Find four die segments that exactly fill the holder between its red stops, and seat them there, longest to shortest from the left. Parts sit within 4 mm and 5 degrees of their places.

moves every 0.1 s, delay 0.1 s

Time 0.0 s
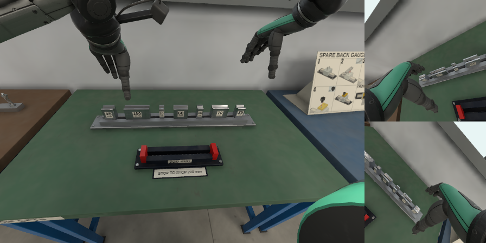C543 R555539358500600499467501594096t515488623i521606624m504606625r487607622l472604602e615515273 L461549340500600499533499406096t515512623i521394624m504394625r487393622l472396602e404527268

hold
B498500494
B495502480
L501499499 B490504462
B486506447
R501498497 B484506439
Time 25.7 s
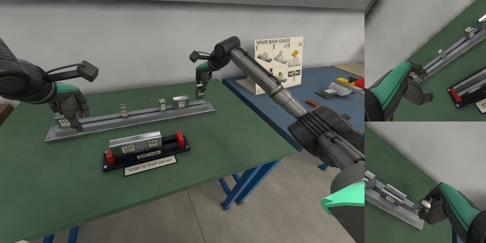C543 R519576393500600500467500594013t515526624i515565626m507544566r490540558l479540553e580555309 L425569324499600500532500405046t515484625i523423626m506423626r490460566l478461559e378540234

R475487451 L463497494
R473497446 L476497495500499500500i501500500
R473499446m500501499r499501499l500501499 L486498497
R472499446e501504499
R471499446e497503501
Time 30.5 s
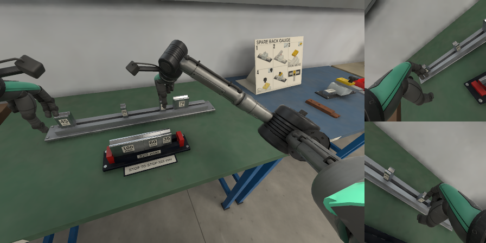C543 R480581372501600499467501594029t514516624i515577626m506543574r490540566l478539559e560558314 L411567321500600500533500406046t515484625i524423626m506423626r490460566l479461560e375539227

R496502527
R498501516
R500500507
R500500502
hold
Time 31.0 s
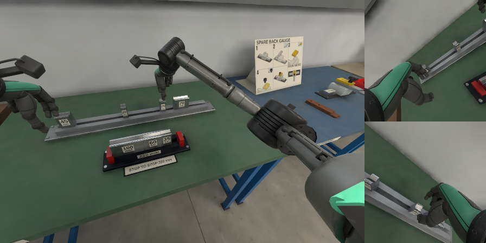C543 R479582382500600500467500594029t514516624i515577626m506543574r490540566l478539559e556557315 L411568321500600500533500406046t515484625i524423626m506423626r490460566l479461560e375539227

hold
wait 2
R501506500t500505500i500494500
R501513500
R501521499i500494500
R500524499t500504500i500493500
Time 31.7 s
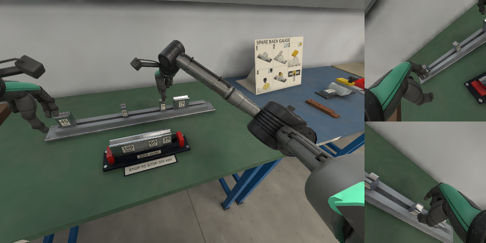C543 R479585383500600500467500594023t515520624i515573626m506543574r490540566l478539559e557559314 L411567321500600500533500406046t515484625i524423626m506423626r490460566l479461560e375539227

R500523499t500504500i500493499
R500517500i500493499
R500509500t500504500i500498500
Rt500504500
Rt501500500i500499500
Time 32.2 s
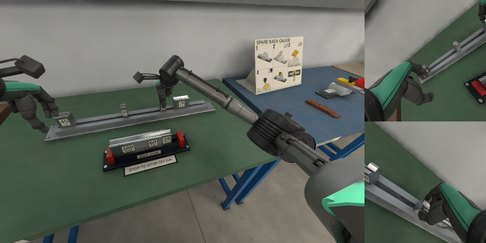C543 R479594382500600500467500594016t515525624i515568626m506543574r490540566l478539559e557562313 L411567321500600500533500406046t515484625i524423626m506423626r490460566l479461560e375539227

Rt501505499i501492498m500500499r500500499
R500499500t501512497i502485496m500500497r500500497l501500498
R500498500t501517495i503481494
R500496499m500500497r500500497l501501497
R500494499t501517496m500500497r500500497
R500490499m500500497l501500498
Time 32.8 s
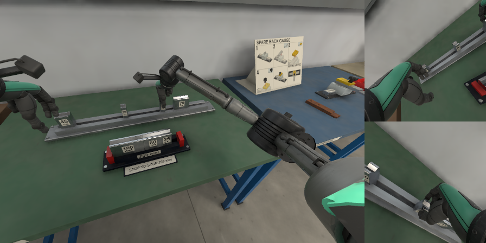C543 R479593382500600500467500594013t515526624i515566625m506544571r490540563l479540556e557562313 L411568321500600500533500406046t515484625i524423626m506423626r490460566l479461560e375539227

R500486500m500500497r500500497l500500498
R500477500m500500497l500500498 L500499499
R501467498e500485505
R503457493m500500497r500501497l500501498e503482506
R506454485e507484504
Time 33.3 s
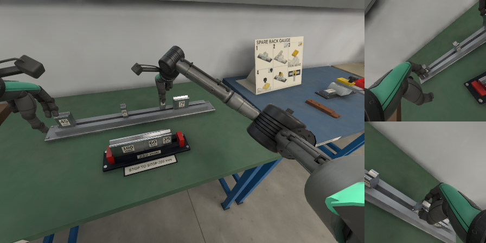C543 R479583382500600500467500594014t515526624i515566625m506544566r490540559l479540554e557557315 L411567321500600500533500406046t515484625i524423626m506423626r490460566l479461560e375539227

R512466471e517494500
R517480457t502517495m500501498r499501499l500501498e527502495
R521493450499500500500e532508491
R521496448e532507489
R521500447r500501499e531506488
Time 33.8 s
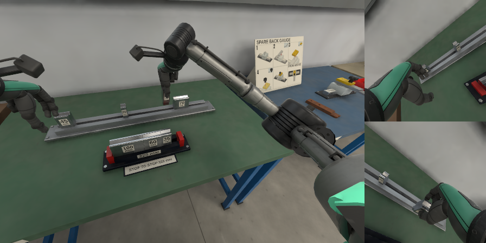C543 R486571364499600501467499594014t515526624i515566625m506545563r490542557l478542551e570557312 L411567321500600500533500406046t515484625i524423626m506423626r490460566l479461560e375539227

R521501448
R520506451
R517512457
R512519471
R506523485
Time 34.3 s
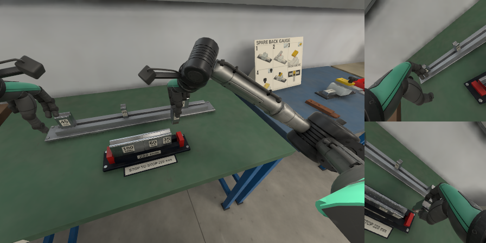C543 R496575340499600501467499594014t515526624i515566625m506545563r490542556l478542551e583561305 L411568321500600500533500406046t515484625i524423626m506423626r490460566l479461560e375540227

R502520495
R500513499
hold
hold
hold
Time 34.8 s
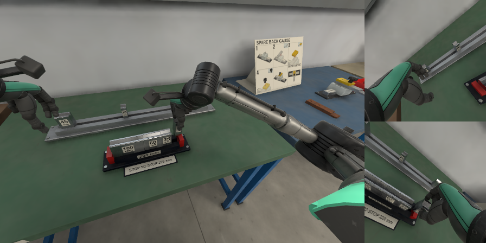C543 R497582338500600500467500594014t515526624i515566625m506545563r490542556l478542551e585563303 L411568321500600500533500406046t515484625i524423626m506423626r490460566l479461560e375539227

R495504499
R491510498499500499500
R492514498
R496514499
R499513499
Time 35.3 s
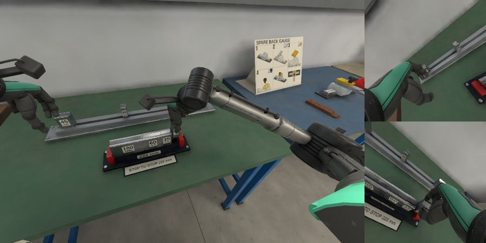C543 R495587338501600499467501594014t515526624i515566625m506545563r490542556l478542551e583565303 L411568321500600500533500406046t515484625i524423626m506423626r490460566l479461560e375539227

R500511499
R500509499
R500509500
R500509500
R500508500e504500498
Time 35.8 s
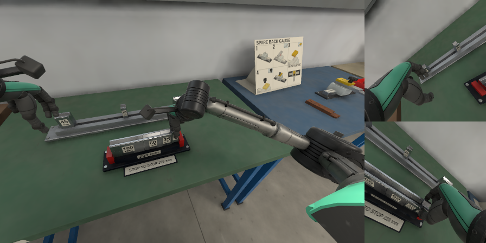C543 R494593338501600499467501594014t515526624i515566625m506545563r490542556l478542551e584567302 L411568321500600500533500406046t515484625i524423626m506423626r490460566l479461560e375540227

R501505499e503499499
Re502499500
R500502499500500500500
hold
R500503500t501512497i501487497
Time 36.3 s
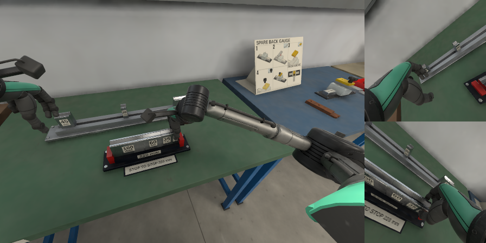C543 R494594338500600500467500594014t515526624i515566625m506545563r490542556l478542551e585567302 L411568321500600500533500406046t515484625i524423626m506423626r490460566l479461560e375540227

Rt500504499i500496499
R501502500t500499500i500501500
R501501500i500502500
Rt500499500
R500499499t500498500i500502500
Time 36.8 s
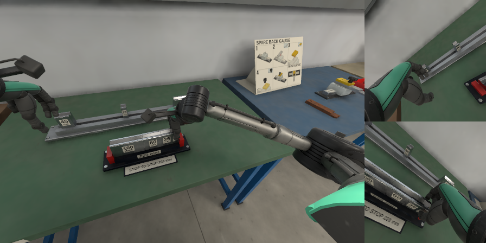C543 R494594338500600499467501594017t515524624i515568625m506545563r490542556l478542551e585567302 L411568321500600500533500406046t515484625i524423626m506423626r490460566l479461560e375539227

R500497499t500495500i500506500m500500502r500499501l500499501
R500490499t500492500i500508500m500499506r500497503
R500482500i500507500r500498506l500499504
R501471500t500496500m500500506l501499504
R503462499m500500506l501499506
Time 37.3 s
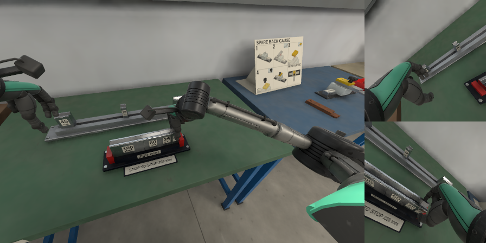C543 R494589338500600499467501594028t515517624i515576625m506544568r490540560l478540553e584565303 L411567321500600500533500406046t515484625i524423626m506423626r490460566l479461560e375539227

R512457499r500500502
R521460498r500500502l500499504
R527471498m500500501r500500502l500500502
R527482498r500500502
R521492499r500500502
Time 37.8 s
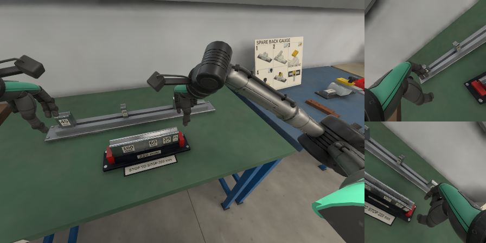C543 R503571337500600500467500594029t515516624i515577625m506544574r490540564l478539559e590558303 L411567321500600500533500406046t515484625i524423626m506423626r490460566l479461560e375539227

R513496500
hold
hold
R500500500
hold
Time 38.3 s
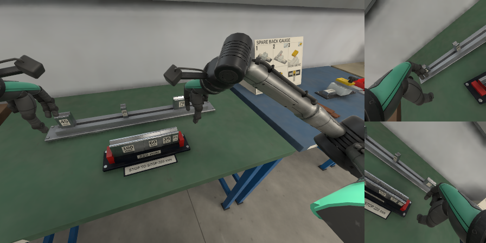C543 R508570337500600499467501594029t515516624i515577625m506544574r490540566l478540559e593557301 L411567321500600500533500406046t515484625i524423626m506423626r490460566l479461560e375539227

hold
hold
hold
hold
hold
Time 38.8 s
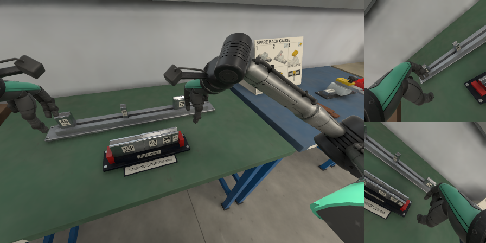C543 R508570337500600499467501594029t515516624i515577625m506544574r490540566l478540559e593557301 L411567321500600500533500406046t515484625i524423626m506423626r490460566l479461560e375539227

hold
hold
hold
hold
hold
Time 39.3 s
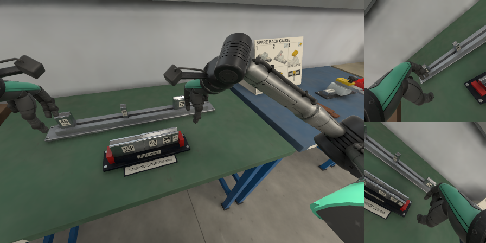C543 R508570337500600499467501594029t515516624i515577625m506544574r490540566l478540559e593557301 L411567321500600500533500406046t515484625i524423626m506423626r490460566l479461560e375539227

done
